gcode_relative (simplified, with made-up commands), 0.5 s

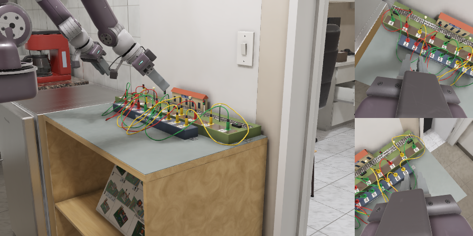R 498 -226 194, 62 -29 -73, -43 -90 0, 21. L 485 145 198, 64 17 -75, 25 -97 0, 21. Base. Camera -167 -1174 408, 58 77 -27, 80 -61 -1

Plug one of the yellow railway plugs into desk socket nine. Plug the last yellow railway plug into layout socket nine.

T1 G91 G1 X-7.8 Y-3.4 Z2.0 A-0.1 B0.0 C-0.5 S20.7
T2 G91 G1 X0.3 Y-0.2 Z-0.1
